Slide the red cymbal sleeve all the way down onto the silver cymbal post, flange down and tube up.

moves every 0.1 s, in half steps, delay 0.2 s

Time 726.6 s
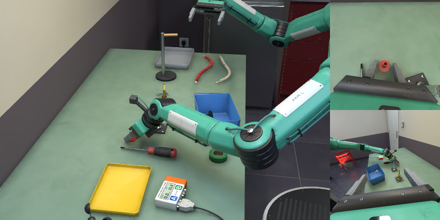C531 R536630641469526408405495530110e633664692 L464704547446576537556500583044e554651456

L504496501489500484500
hold
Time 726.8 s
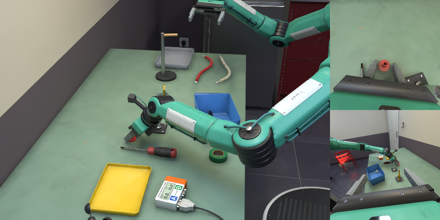C531 R536630641469526408405495530110e633664692 L464704547450580534556500583044e553650458

hold
hold
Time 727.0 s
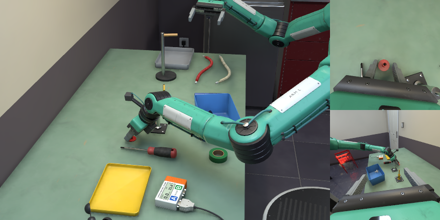C531 R536630641469526408405495530110e633664692 L464704547452582532556500583044e552649459

L498496501500500500481
L496496501500500500465
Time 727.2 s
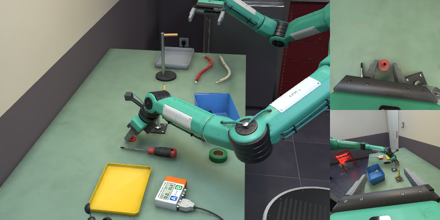C531 R536630641470526408405495530110e633664692 L464704547452582532556500583044e552649459

L499496502
hold
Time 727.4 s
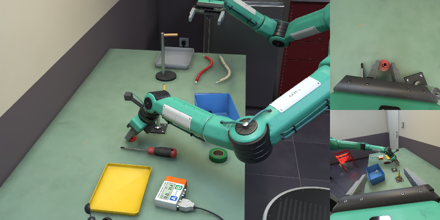C531 R536630641469526408405495530110e633664692 L463704547452582532556500583012e551649459

L502496499500500500496
L502494499500500500496
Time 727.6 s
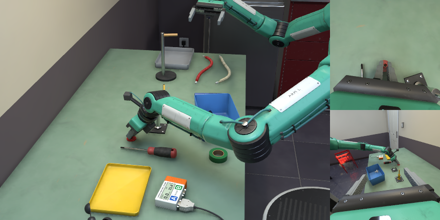C531 R536630641469526408405495530110e633664692 L463704547452582532556500583012e551649459

L502484499
L502468501
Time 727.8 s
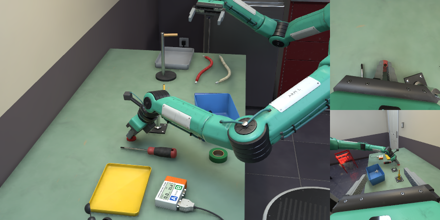C531 R536630641469526408405495530110e633664692 L463703547453582532556500583011e551649459

L507442502
L511422503
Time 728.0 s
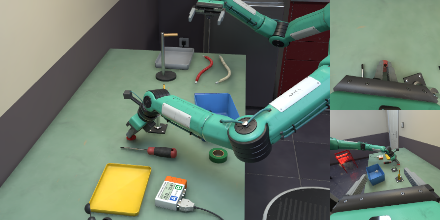C531 R536630641470526408405495530110e633664692 L463700547453582532556500583011e551648459

L518410505
L524406510500498500500
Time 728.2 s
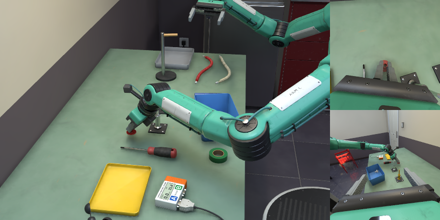C531 R536630641470526408405495530110e633664692 L464692547452582532556500583011e550645458

L534410515
L545420518499498498500e493470496
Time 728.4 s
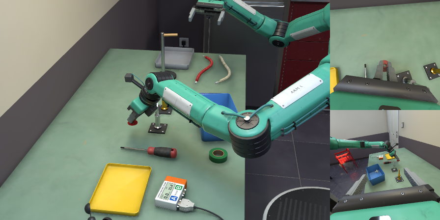C531 R536630641470526408405495530110e633664692 L467682548452582532555500583011e550642457

L561438523e494474495
L575458528500498500500
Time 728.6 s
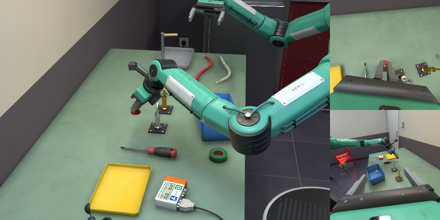C531 R536630641470526408405495530110e633664692 L471673550452582531555500584011e549638456

L583480532500496500500
L583496532
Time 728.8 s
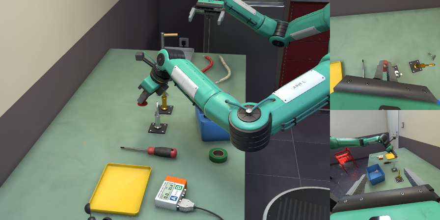C531 R536630641470526408405495530110e633664692 L479669553451582531554500584011e549637454

L571510527
L552516520
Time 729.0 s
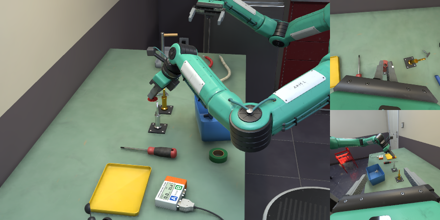C531 R536630641470526408405495530110e633664692 L488668557451582530553500585011e550637455

L531514512
L514510504
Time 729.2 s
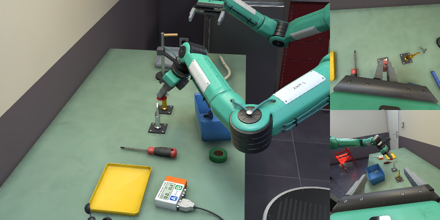C531 R536630641470526408405495530110e633664692 L494670559451582530553500585011e550639455

hold
hold
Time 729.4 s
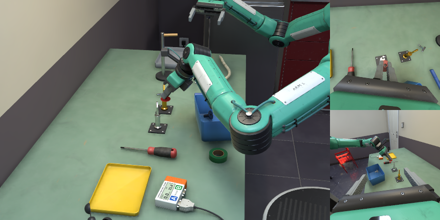C531 R536630641470526408405495530110e633664692 L496671560451582530553500585011e550639455

hold
hold
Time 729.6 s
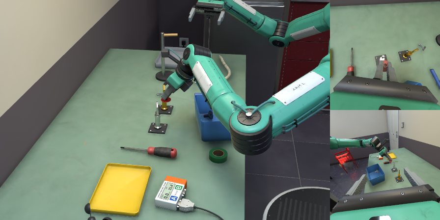C531 R536630641470526408405495530110e633664692 L496671560451582530553500585011e550640455

hold
L492500502500498500500
L483502505
L472502511
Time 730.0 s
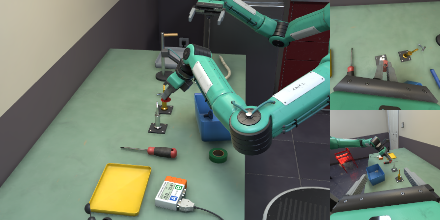C531 R536630641469526408405495530110e633664692 L495671560451582530552500585011e550640455

L466504512
L473504508
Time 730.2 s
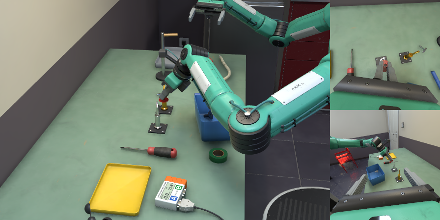C531 R536630641469526408405495530110e633664692 L491672561451582530552500585011e549640457

L487506504
L496506501
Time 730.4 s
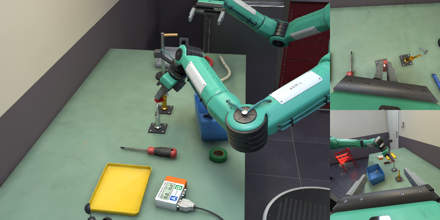C531 R536630641469526408405495530110e633664692 L488673562451582530552500585011e548640459

L500508500
L502508499
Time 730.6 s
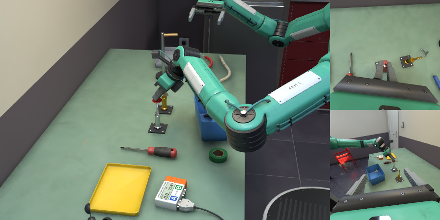C531 R536630641469526408405495530110e633664692 L487674562451582530552500585011e548641460

L502508499
L502504499
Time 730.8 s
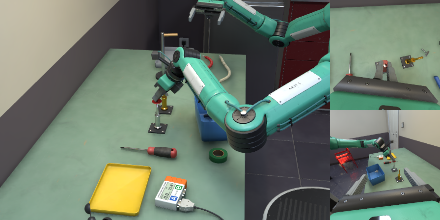C531 R536630641469526408405495530110e633664692 L487675562451582530552500585011e548641460

L502502499
hold
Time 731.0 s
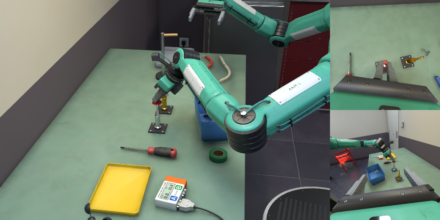C531 R536630641469526408405495530110e633664692 L487676562451582530552500585011e548642460

hold
hold
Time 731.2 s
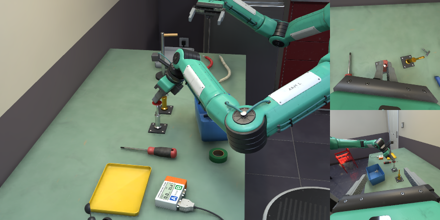C531 R536630641469526408405495530110e633664692 L487676562451582530552500585011e548642460

L502506499
L502516499
L502528499
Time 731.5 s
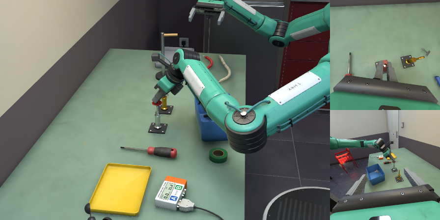C531 R536630641469526408405495530110e633664692 L487676562451582530552500585011e548642460

L501534498
L501536498
